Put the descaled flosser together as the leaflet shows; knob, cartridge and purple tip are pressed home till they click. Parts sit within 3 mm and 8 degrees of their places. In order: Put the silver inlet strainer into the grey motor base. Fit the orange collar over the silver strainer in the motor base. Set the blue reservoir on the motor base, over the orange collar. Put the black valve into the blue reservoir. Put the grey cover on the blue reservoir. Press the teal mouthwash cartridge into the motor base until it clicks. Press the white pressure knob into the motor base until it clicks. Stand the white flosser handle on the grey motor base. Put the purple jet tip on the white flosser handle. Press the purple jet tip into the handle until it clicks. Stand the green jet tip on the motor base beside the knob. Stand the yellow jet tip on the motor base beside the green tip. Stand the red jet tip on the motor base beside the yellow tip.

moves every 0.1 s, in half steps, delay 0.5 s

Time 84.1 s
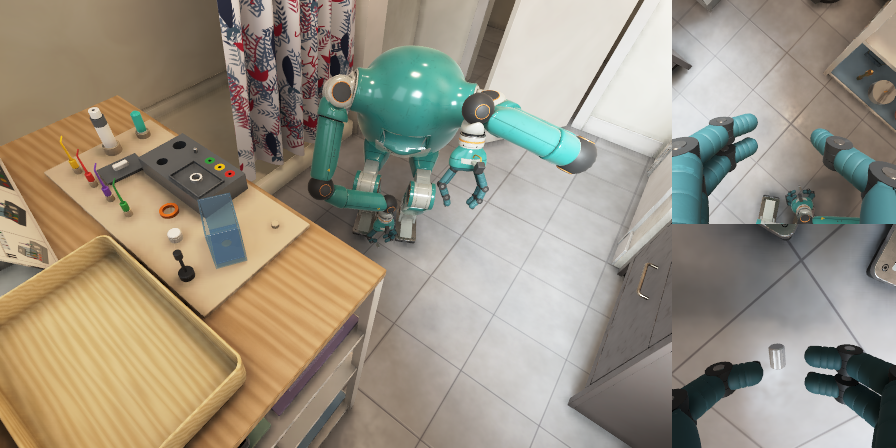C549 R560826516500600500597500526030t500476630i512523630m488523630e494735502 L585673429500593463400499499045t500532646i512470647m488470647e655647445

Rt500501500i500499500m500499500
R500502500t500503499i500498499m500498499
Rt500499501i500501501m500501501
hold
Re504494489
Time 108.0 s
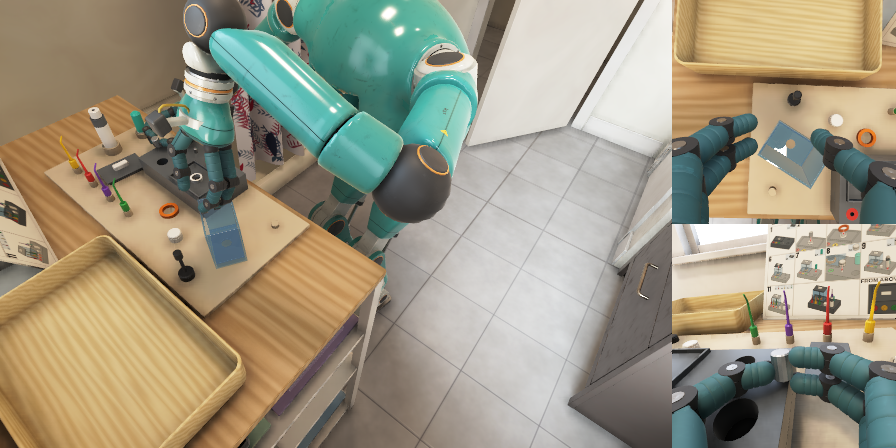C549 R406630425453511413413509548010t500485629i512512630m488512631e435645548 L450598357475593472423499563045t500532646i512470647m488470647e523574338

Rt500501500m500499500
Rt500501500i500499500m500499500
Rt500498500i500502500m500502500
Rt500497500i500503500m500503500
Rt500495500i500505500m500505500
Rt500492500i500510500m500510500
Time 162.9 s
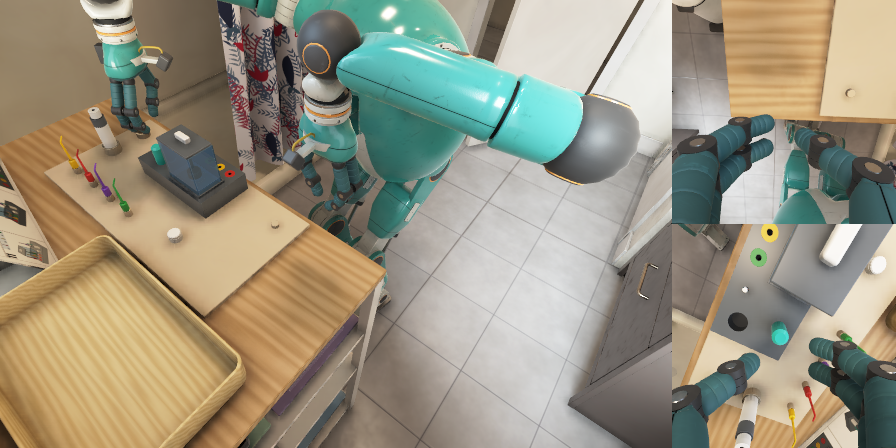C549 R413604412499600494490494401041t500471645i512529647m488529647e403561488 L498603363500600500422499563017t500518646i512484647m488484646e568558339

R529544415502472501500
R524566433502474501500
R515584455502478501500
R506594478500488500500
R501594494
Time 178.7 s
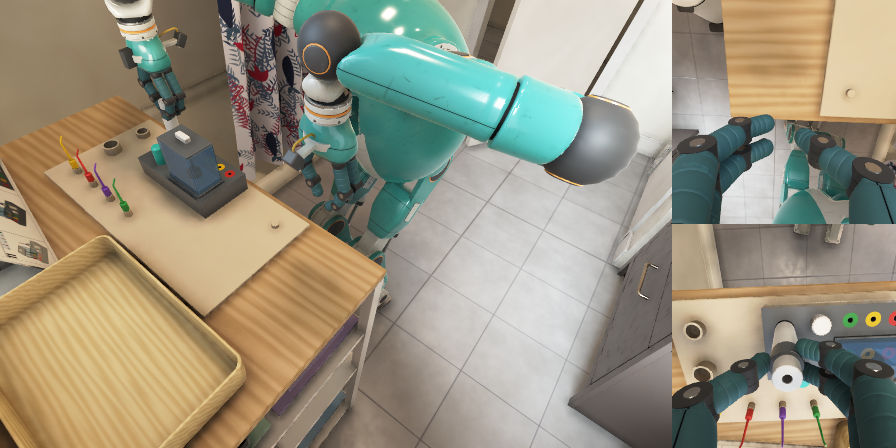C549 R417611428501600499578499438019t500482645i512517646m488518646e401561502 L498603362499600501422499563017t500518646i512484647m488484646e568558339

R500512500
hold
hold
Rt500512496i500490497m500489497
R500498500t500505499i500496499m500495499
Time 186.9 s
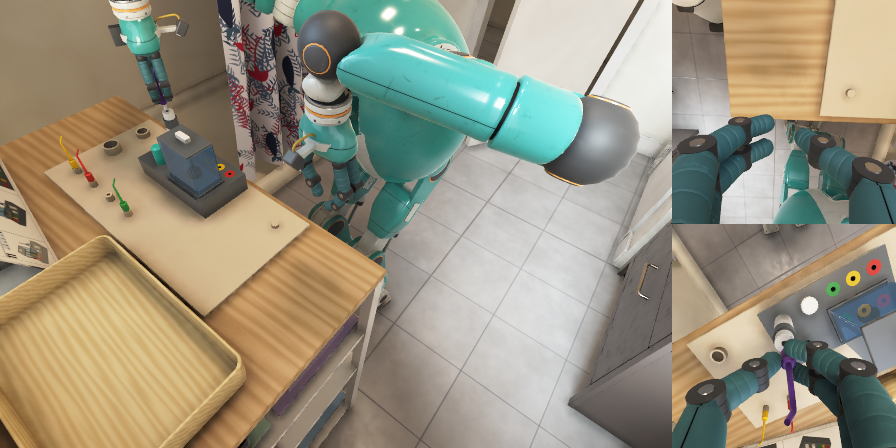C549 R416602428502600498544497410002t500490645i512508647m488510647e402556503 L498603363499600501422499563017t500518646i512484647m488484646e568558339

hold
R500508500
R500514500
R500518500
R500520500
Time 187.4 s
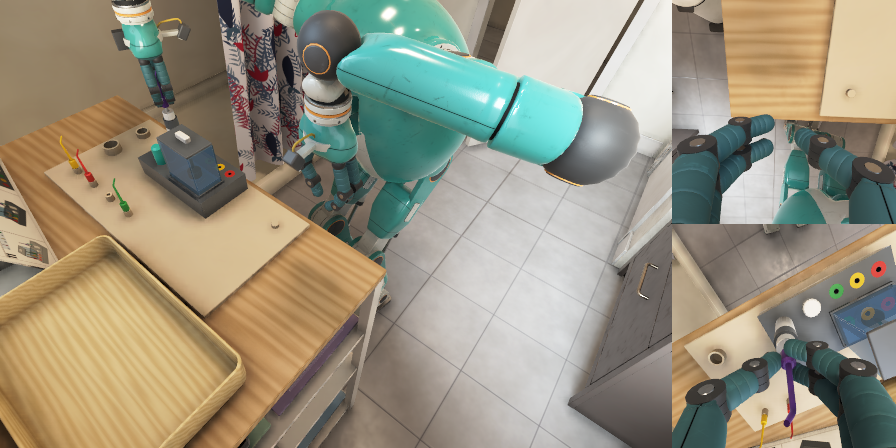C549 R417604429501600498544497410002t500490645i512508646m488510646e402557503 L498603363499600501422499563017t500518646i512484647m488484646e568558339

hold
hold
hold
Rt500503499i500498499m500497499
Rt500501500i500500501m500499500
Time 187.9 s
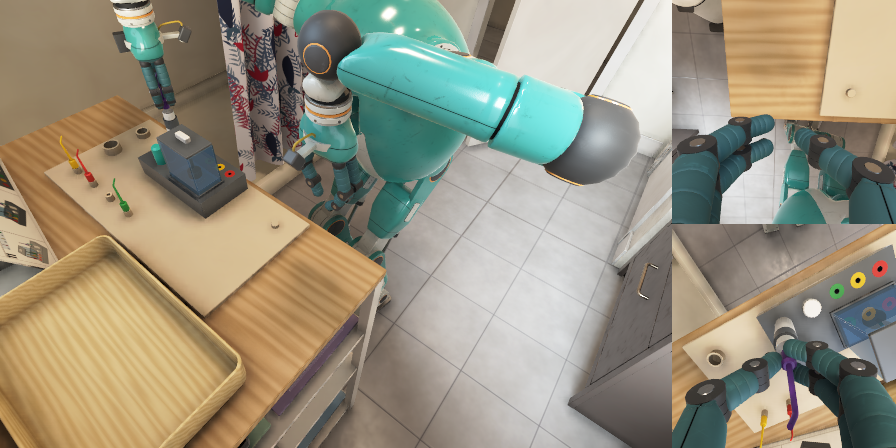C549 R417606429501600497544497410001t500491645i512508646m488510646e401558503 L498603363499600501422499563017t500518646i512484647m488484646e568558339

Rt500499500i500502500m500501500
Rt500497500i500503500m500503500
Rt500496500i500504500m500504500
Rt500493500i500509500m500507500
Rt500493500i500510500m500507500
Rt500495500i500507500m500504500
Rm500501500
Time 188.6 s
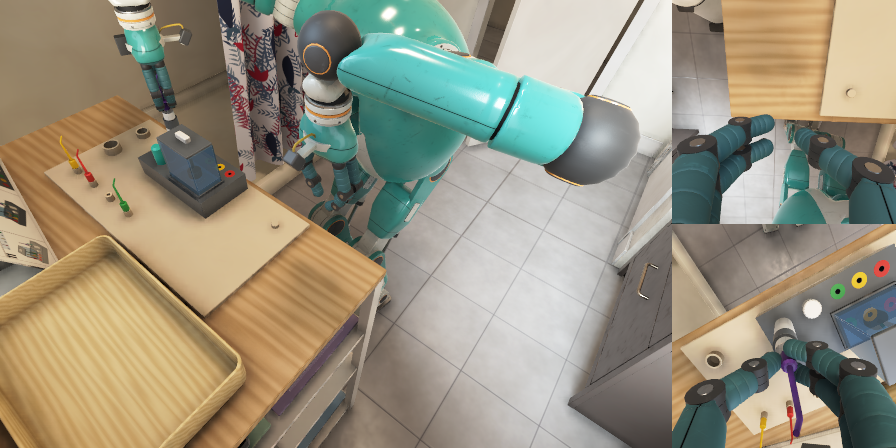C549 R417606429501600497544497410003t500490645i512508646m488511646e401558503 L498603363499600501422499563017t500518646i512484647m488484646e568558339

Ri500500501
hold
hold
R500486500503498502500
R500472500506498501500e507480488
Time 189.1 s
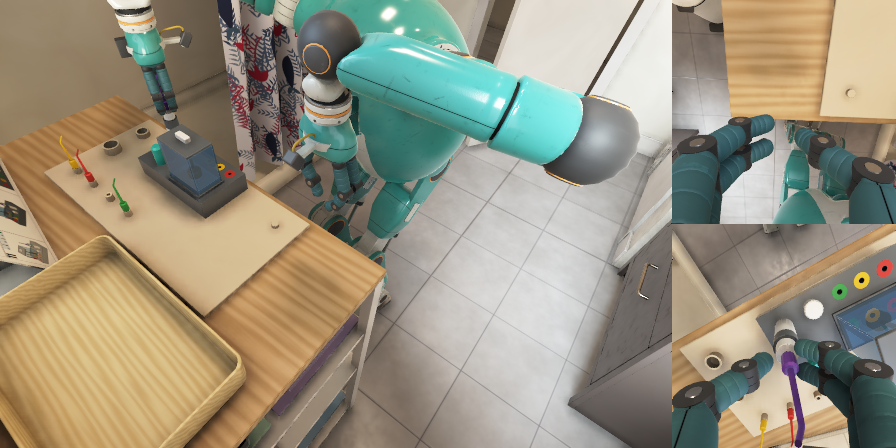C549 R417607429502600498544497410020t500481645i512518646m488518646e401559503 L498603363499600501422499563017t500518646i512484647m488484646e568558339

R500472500
R499480502
hold
hold
R500500500
hold
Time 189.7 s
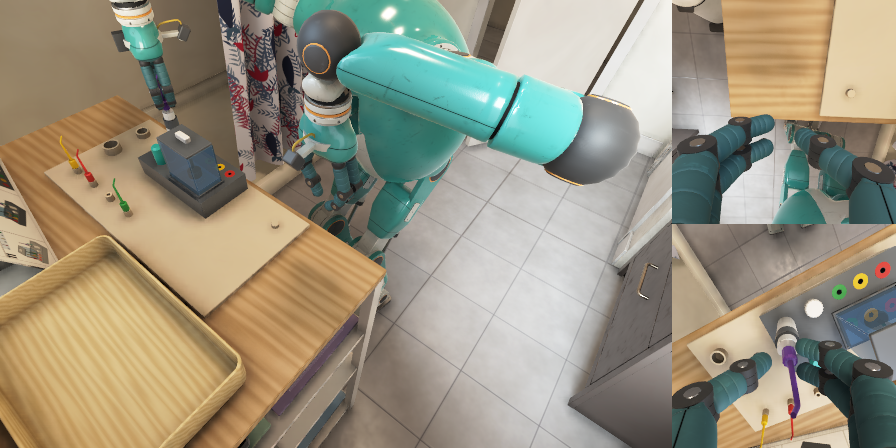C549 R417603429501600500545500411020t500481645i512518647m488518646e402557502 L498603362499600501422499563017t500518646i512484647m488484646e568558339

Rt500507501i500494500m500495501
Rt500510499
Rt500510499i500494500m500495501
Rt500510497i500495499m500494499
Ri500497500
hold
Rm500499500
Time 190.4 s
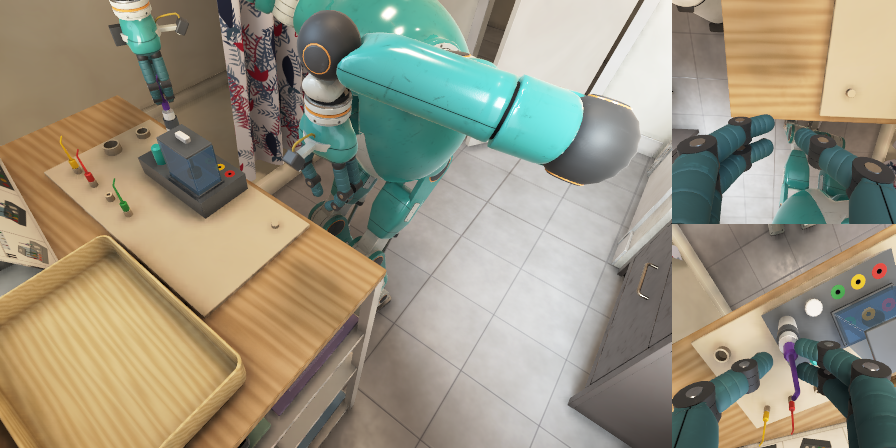C549 R416602429501600500545500411012t500486646i512514647m488515647e402556502 L498603363499600501422499563017t500518646i512484647m488484646e568558339

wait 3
R500508500
R500516500
R500520500
R500524500t500501500
R501532503i500501500
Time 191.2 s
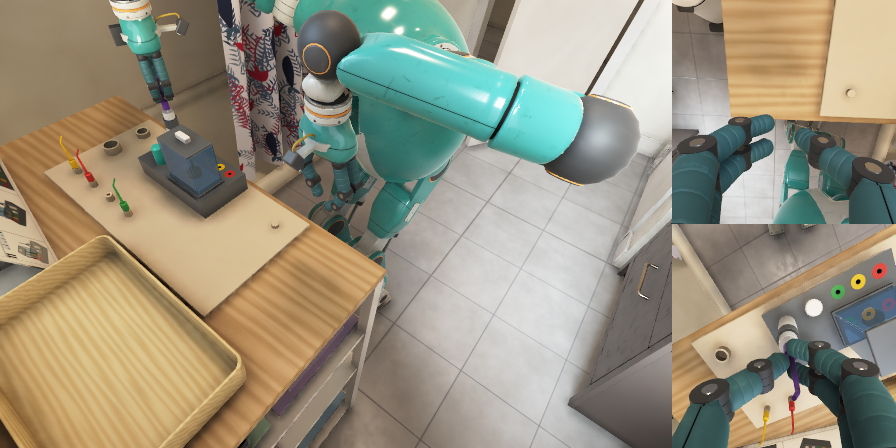C549 R416602429501600500545500411000t500496643i512510647m488510647e402556502 L498603363499600501422499563017t500518646i512484647m488484646e568558339

R501536503t500501500m500501502
R499536502t500501501m500500502
R498532503m500498501
R499516502i500501501m500497501
R499502502
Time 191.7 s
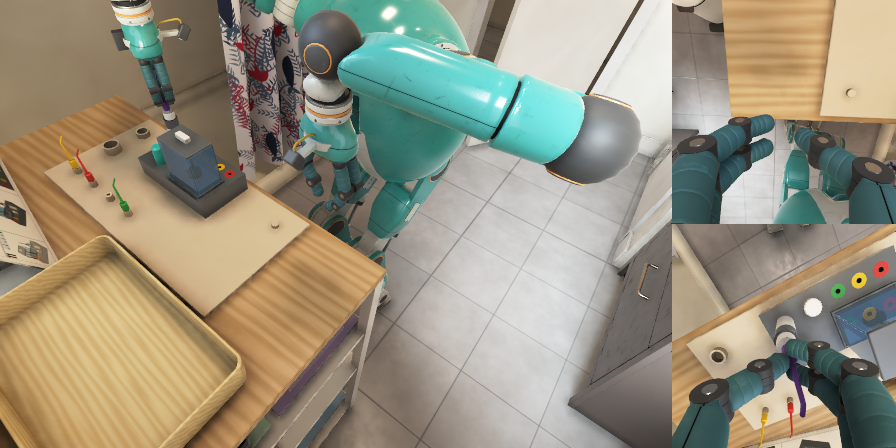C549 R417604429500600499545499411000t500496642i512509647m488509645e402557502 L498603363499600501422499563017t500518646i512484647m488484646e568557339

R500502500
Ri500499500
Ri500498499
Rt500502500
R500504500t500501500
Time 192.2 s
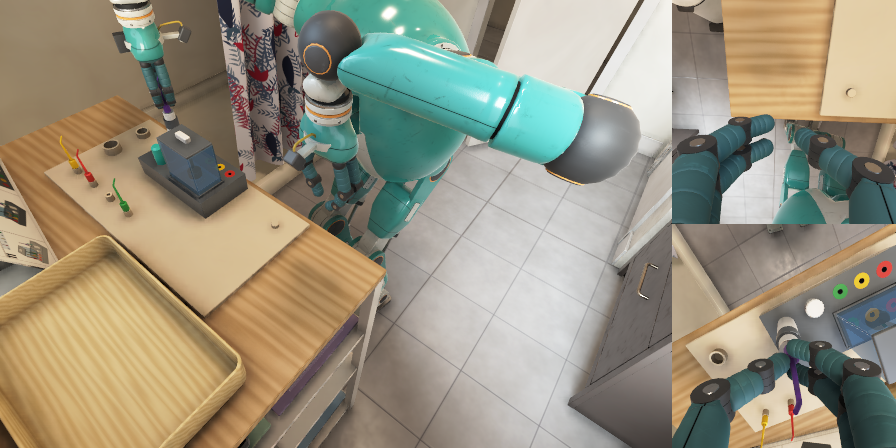C549 R416605429501600500545499411000t500496643i512510647m488509647e402557502 L498603363500600501422499563017t500518646i512484647m488484646e568558339

R500500500i500499500m500499500
R500496500t500499500i500501501m500501500
R500494500t500498500i500503501m500502500
Rt500496500i500505500m500504500
Rt500495500i500506500m500505500
R500498500t500489501i500508500m500508500
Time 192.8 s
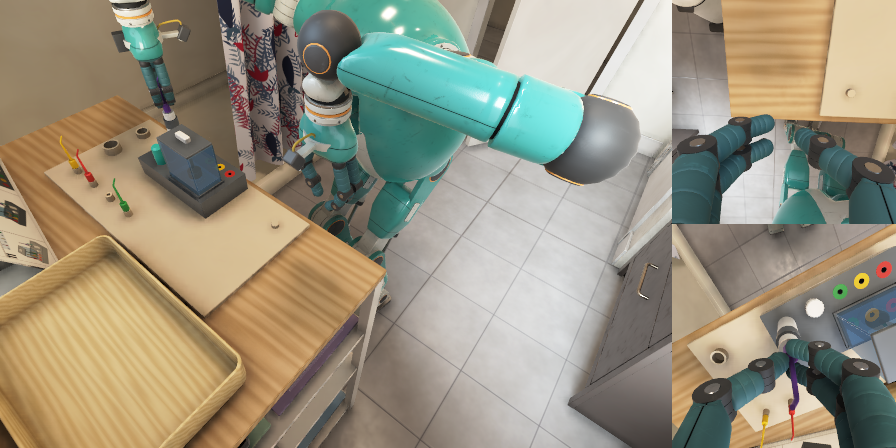C549 R416604429501600500545500411000t500496644i512510646m488509648e402557502 L498603363499600501422499563017t500518646i512484647m488484646e568558339

Rt500490501i500505500m500506499
Rt500492501
Rt500496501
hold
R497500498t500498500
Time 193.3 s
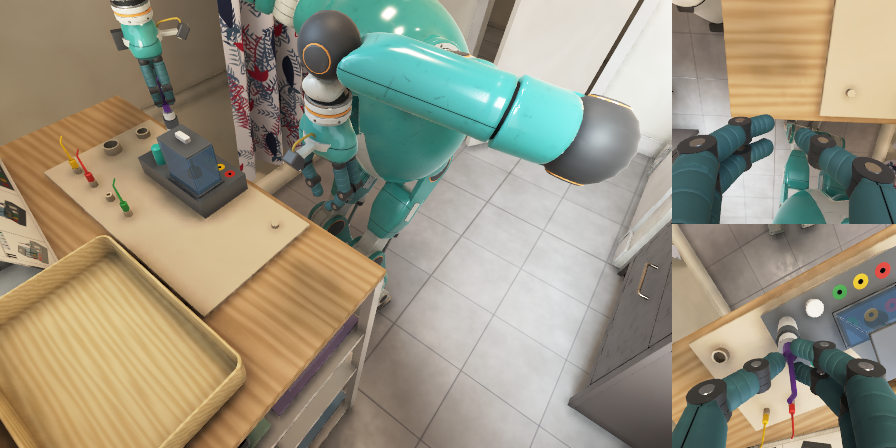C549 R416603429501600500545500411008t500490644i512516647m488514647e402557502 L498603363499600501422499563017t500518646i512484647m488484646e568558339

R482492487t500499500
R466486475
R459490464499488502500
R459500455498476503500e505500461
R469508447498468503500
R479514441497464505500
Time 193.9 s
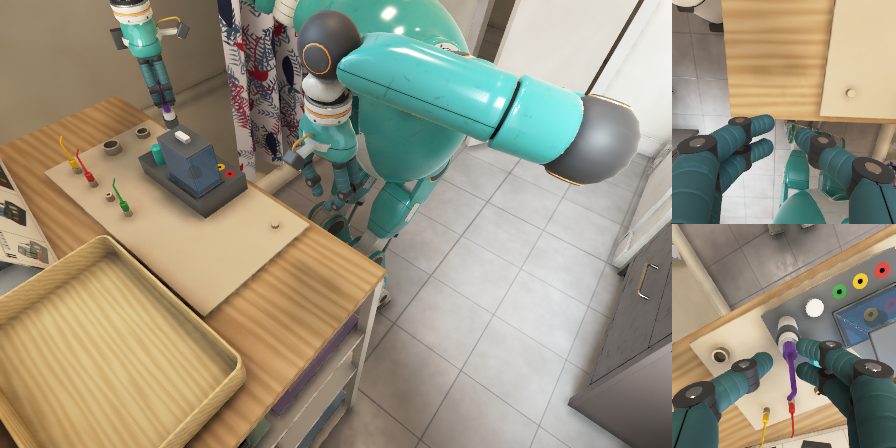C549 R416603429501600500545500411019t500482646i512518647m488518646e402557502 L498603363499600501422499563017t500518646i512484647m488484646e568558339

R485518440497462505500
R485520440496462502500
R487520439496462502500
R489522440495462504500
R491526441495462504500
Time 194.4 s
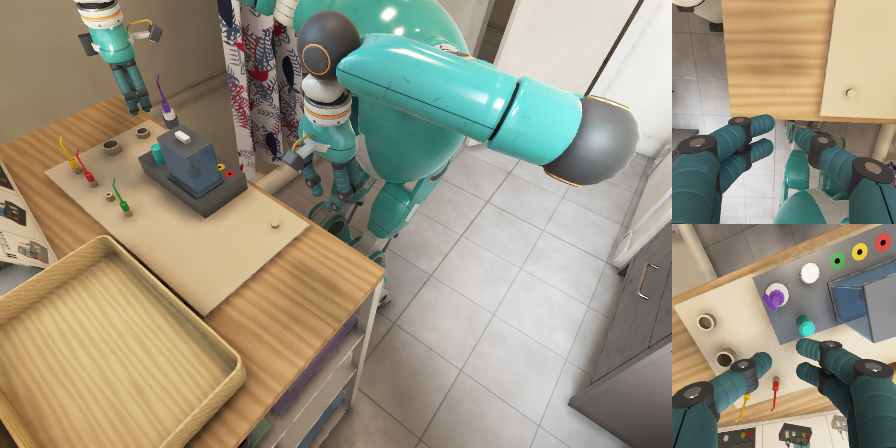C549 R406602418500600499558500419020t500481645i512518647m488518646e403557493 L498603363500600501422499563017t500518646i512484647m488484646e568558339

R491528441495462501500
R492530442495462501500
R494534448495464501500e515516463
R494552459496468502500
R496566475496476502500
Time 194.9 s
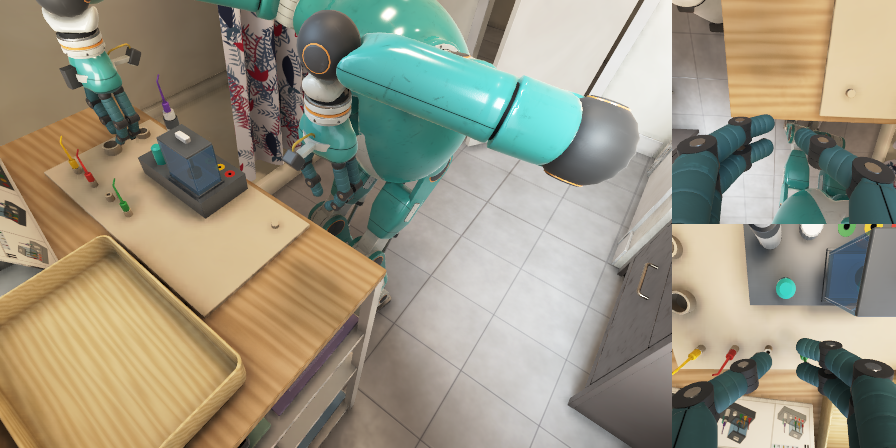C549 R403607401497600496583500445020t500481645i512518647m488518646e405562478 L498603362500600500422499563017t500518646i512484647m488484646e568558339

R499568490497488501500
R499552497
R500530500
hold
hold
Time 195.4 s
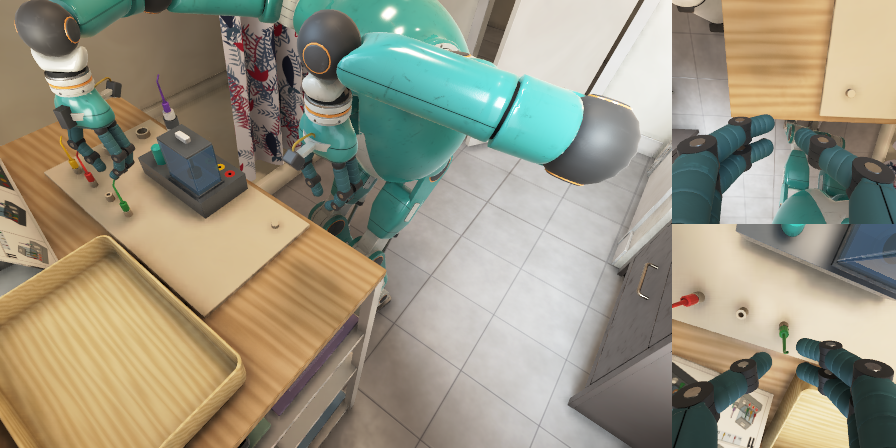C549 R401619386498600491598499478020t500481645i512518647m488518647e408570466 L498603362499600500422499563017t500518646i512484647m488484646e568558339

hold
R496516500t500502499i500497499m500499499
R491532499502500501500t500507498i500494498m500495499
R493534500t500503499i500497499m500498500
R497524501t500507497i500494498m500495498
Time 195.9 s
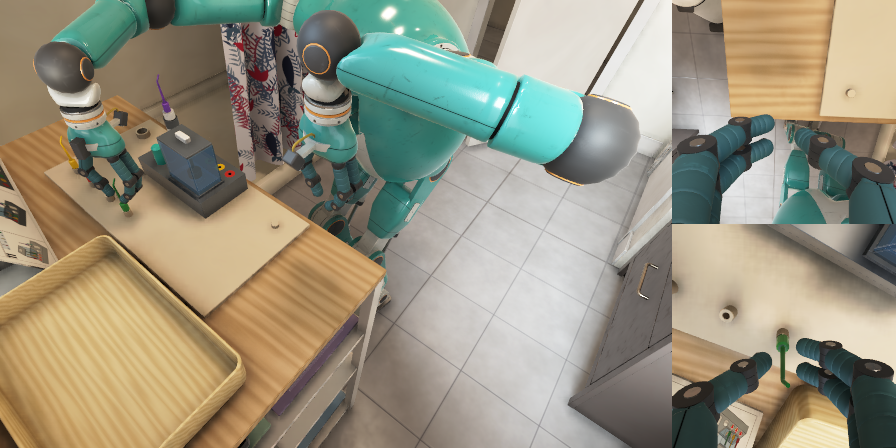C549 R400628385499599489598499481020t500481645i512518647m488518647e408574466 L498603363499600501422499563017t500518646i512484647m488484646e568558339

R500516500t500498501i500502501m500501501
R500510500i500502501m500501501
hold
Rt500498501
hold
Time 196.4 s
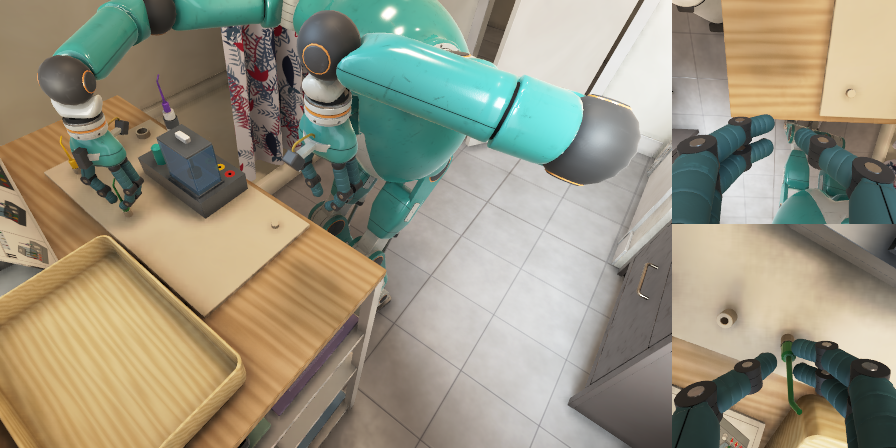C549 R399635385498600490598500481011t500486644i512514646m488515646e407578466 L498603362499600501422499563017t500518646i512484647m488484646e568558339

hold
Rt500504500i500495500m500495500
hold
Rt500504500m500495500
Rt500504500i500495500m500495500
Rt500504500i500495500m500495500
Rt500499500i500499500m500494500
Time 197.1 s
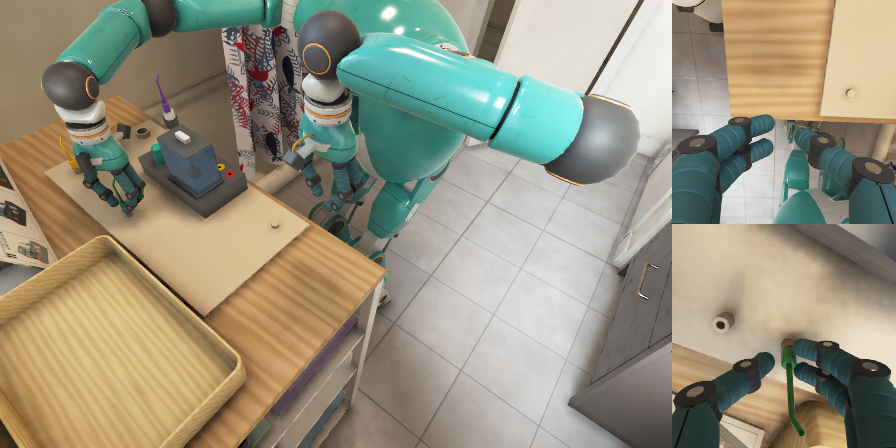C549 R399636385498599490598500481014t500484645i512515647m488515647e407578466 L498603363499600501422499563017t500518646i512484647m488484646e568558339

Rt500502499i500498499m500498499
Rt500506497i500496497m500496497
R500488500i500496498m500498498
R500462500t500505498
R503434502e504460500
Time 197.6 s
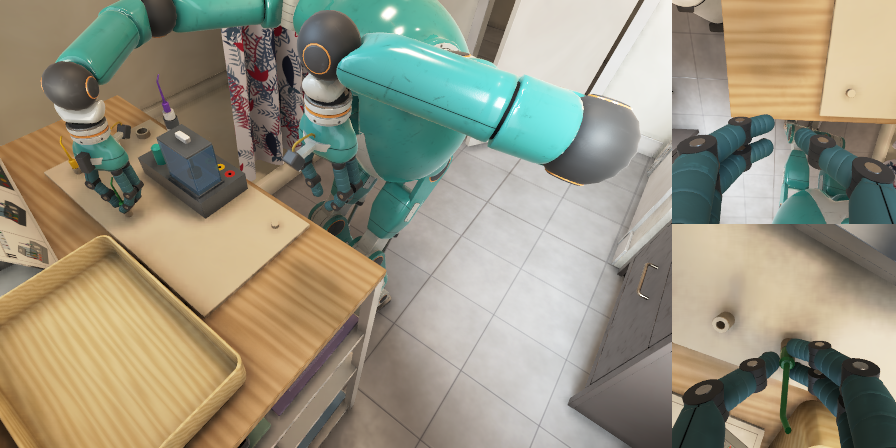C549 R399636385498599490598500481005t500488646i512510647m488509647e407578466 L498603363499600501422499563017t500518646i512484647m488484646e568558339

R509414508m500497499e505448508
R520406517500498500500
R533404527
R545412538500498500500t500505499
R556422547
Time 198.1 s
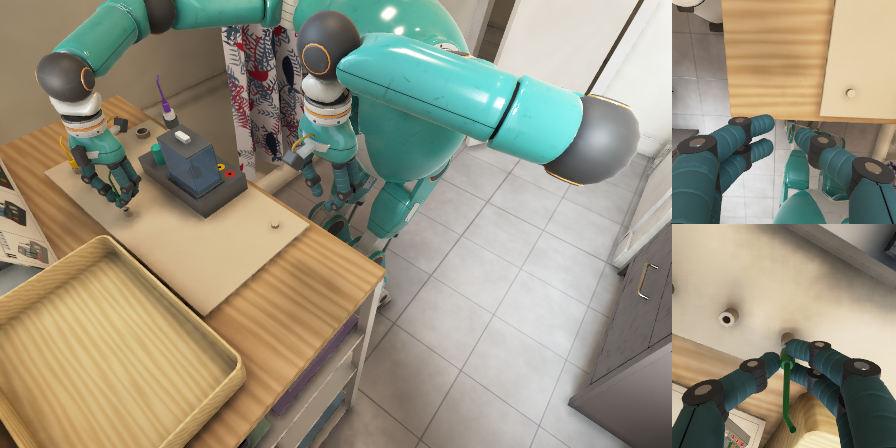C549 R399630385498599490598500481003t500489645i512510646m488509646e407577466 L498603362500600501422499563017t500518646i512484647m488484646e568558339

R563434551501498498500i500496499m500496499e495458544
R569442557501498498500t500506497i500495498
R574456563i500494498m500495498
R580474566501498498500
R575502561t500505498m500494498
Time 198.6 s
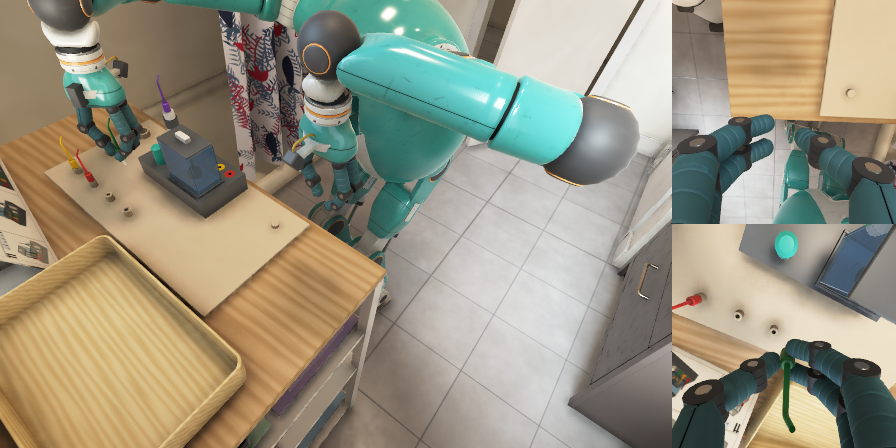C549 R408606393498599490598500482003t500489645i512510646m488509646e407564471 L498603362499600501422499563017t500518646i512484647m488484646e568558339

R566538553501498498500e490504533
R546572536e486518527
R521592519501498498500
R508590507
R502570501
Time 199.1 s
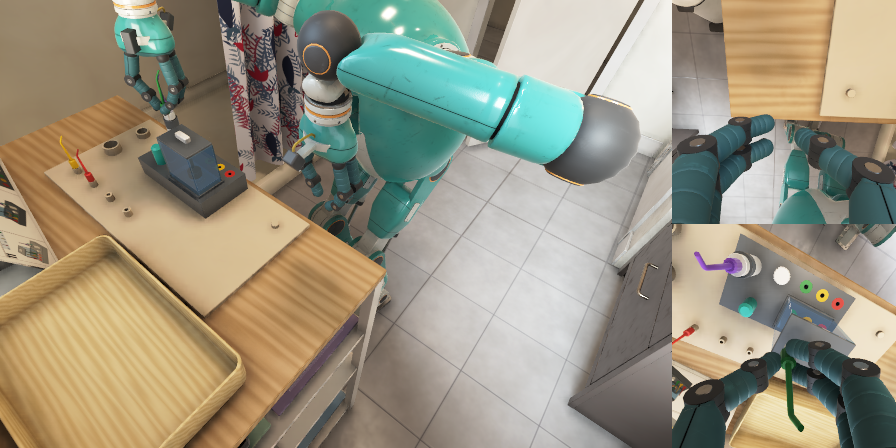C549 R430595411498599490599500484002t500490645i512510646m488509647e405555486 L498603363499600501422499563017t500518646i512484647m488484646e568558339

R501544498
R500518500
hold
hold
hold
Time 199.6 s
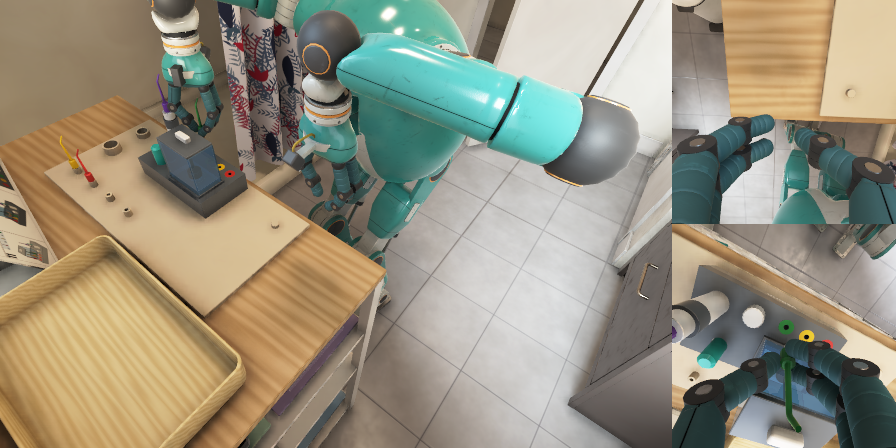C549 R436616416499600490599500485002t500489645i512509646m488508647e402563489 L498603362499600501422499563017t500518646i512484647m488484646e568558339

R499512497503494502500
R499526495506488501500
R499530497504490500500
R500528500
R500524500
R500520500
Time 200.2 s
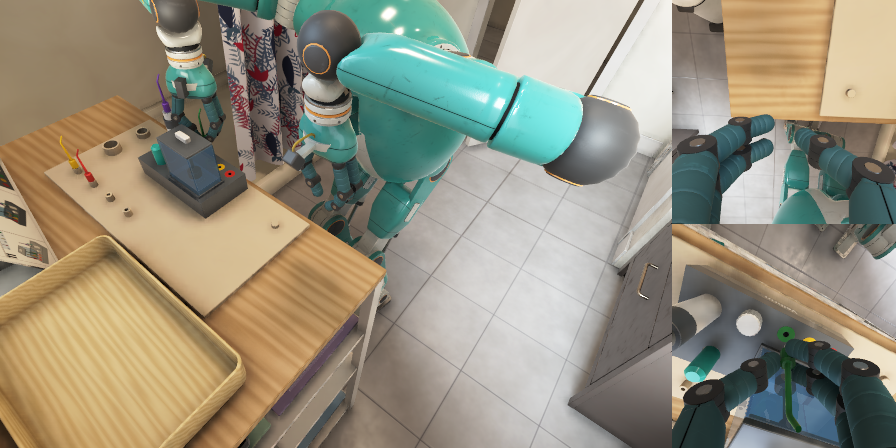C549 R436618416499600490599499485002t500489645i512509646m488508647e401564489 L498603363499600501422499563017t500518646i512484647m488484646e568558339

R500510500
hold
hold
R500508500
R500516500e500500500
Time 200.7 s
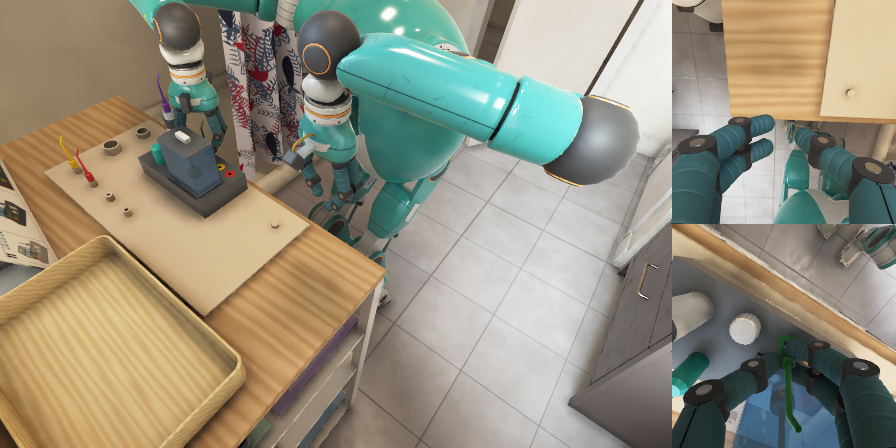C549 R436625416499600493600500491002t500489645i512509646m488508647e401569487 L498603363499600501422499563017t500518646i512484647m488484646e568558339

R500514500
hold
hold
hold
R500498500t500506498m500495498
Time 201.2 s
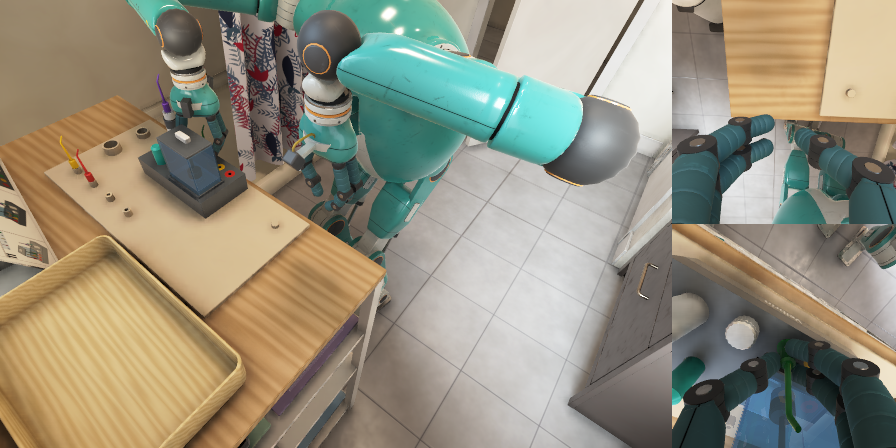C549 R436628416499600493600500491002t500489645i512509646m488508647e401569487 L498603363499600501422499563017t500518646i512484647m488484646e568558339

Rt500503499i500498499m500498499
R500498500t500498500i500503500m500503500
R503498499t500494500i500506500m500507500
Rt500494500i500506500m500507500
R503500499i500505500m500506499
R503496499i500502500m500503500
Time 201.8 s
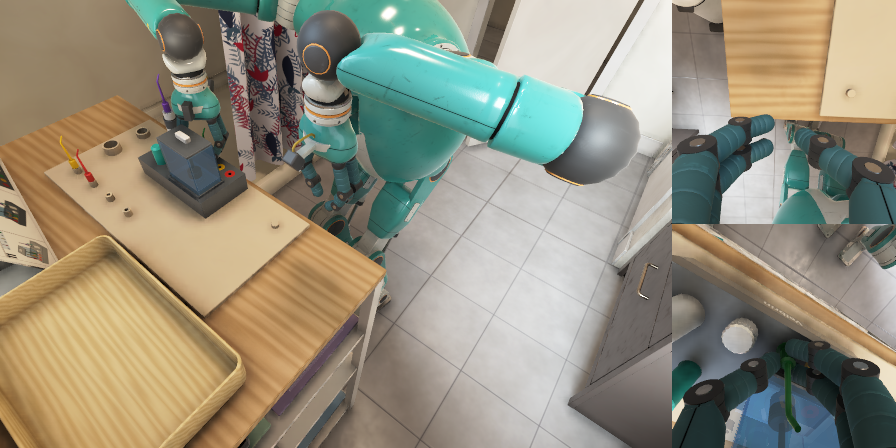C549 R436629416499600493600500491002t500489645i512509646m488508647e401569487 L498603363500600501422499563017t500518646i512484647m488484646e568558339

R502490504m500501500
R503486523
R504482540
R503464546
R503442539
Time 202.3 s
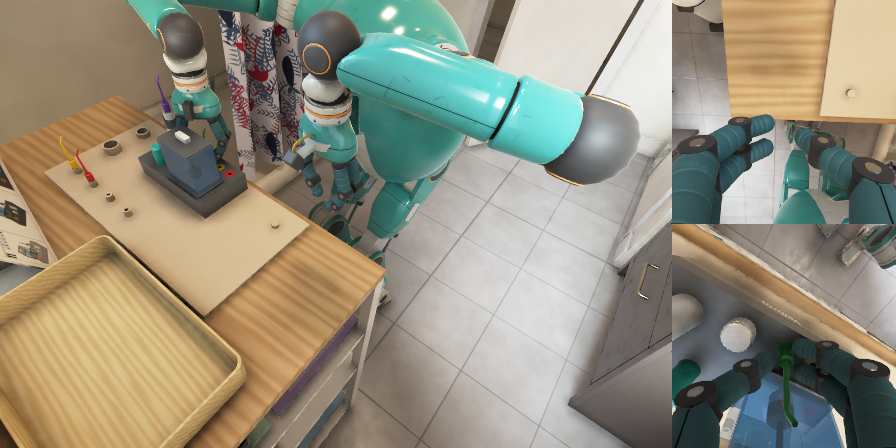C549 R436628416499600493600500491015t500483645i512516646m488516646e401569486 L498603363499600501422499563017t500518646i512484647m488484646e568558339

R503420523
R500404507
R498394499500504500500e517448503
R494394499498510499500e519448504
R473404498497518501500e515458509
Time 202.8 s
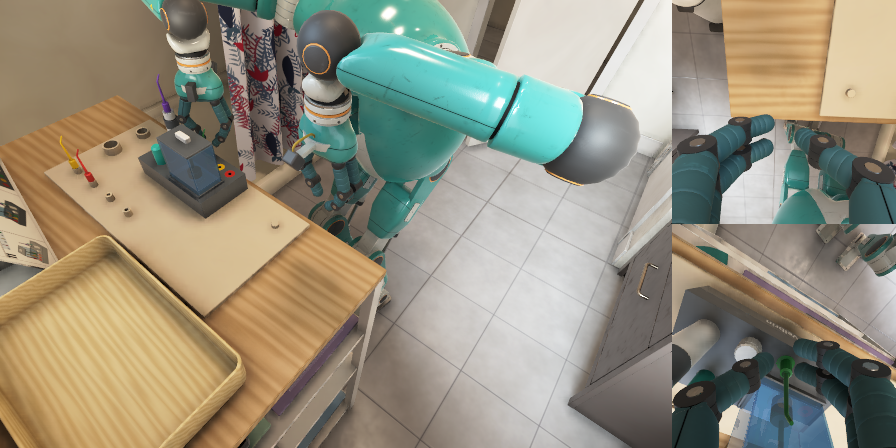C549 R437621424499600493600500491016t500483645i512516646m488516647e400566493 L498603363499600501422499563017t500518646i512484647m488484646e568558339

R447416494495524501500
R424440490493528500500
R408462490493530500500
R399484489493530503500
R398496488493528503500e497506512
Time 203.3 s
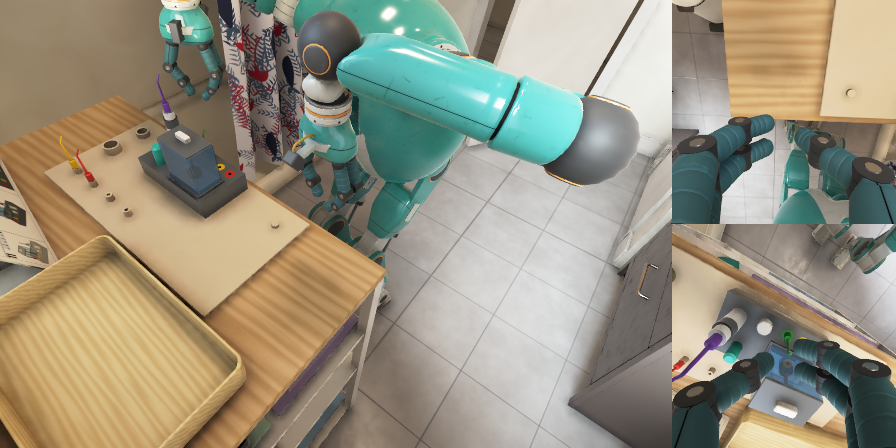C549 R435592425498600491599501484016t500483645i512516646m488516647e404552497 L498603362499600501422499563017t500518646i512484647m488484646e568558339

R398508488493528503500e496508507
R396518487494528506500e493516503
R398528488494528506500e493518500
R402538489494528506500e492522498
R408542487494528506500e493522496
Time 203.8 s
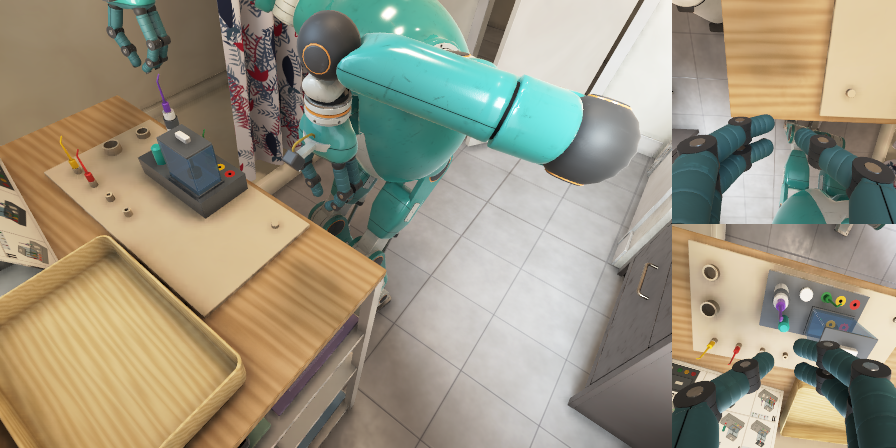C549 R410583422494599486591499458016t500483645i512516646m488516647e404551501 L498603363500600501422499563017t500518646i512484647m488484646e568558339

R411552489494528506500e492524490
R418560489494528506500
R424572490494528506500
R437580493493528508500
R450588494495528509500
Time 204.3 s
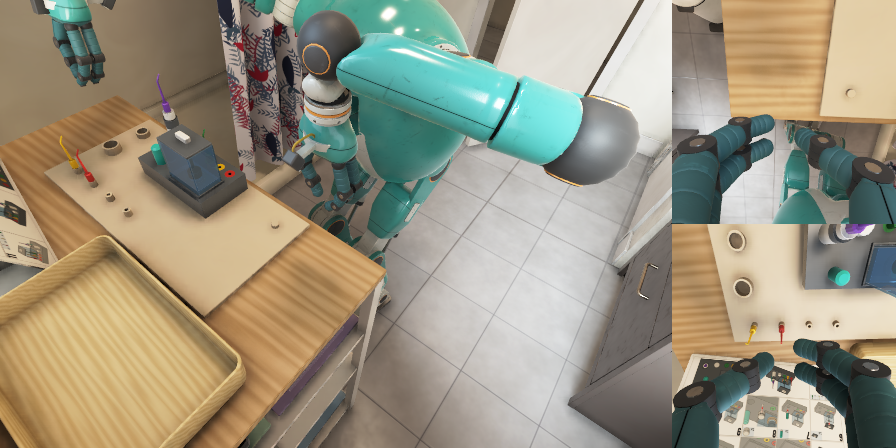C549 R383591419486598483576500435016t500483645i512516646m488516647e402556500 L498603363499600501422499563017t500518646i512484647m488484646e568558339

R471596494497522505500
R488596497498514503500e492536505
R497580501498508503500e494524506
R500556500
R502528501
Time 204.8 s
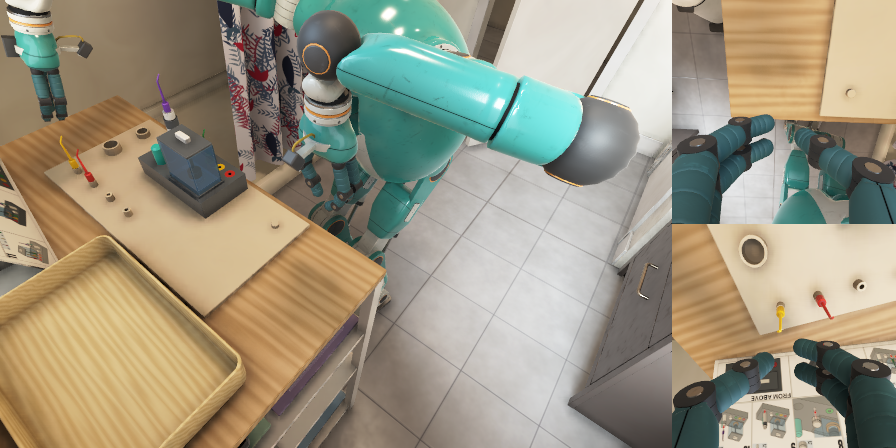C549 R364608417477596483559499419016t500483645i512516646m488516647e400564498 L498603362499600501422499563017t500518646i512484647m488484646e568558339

hold
R500500500
hold
hold
hold
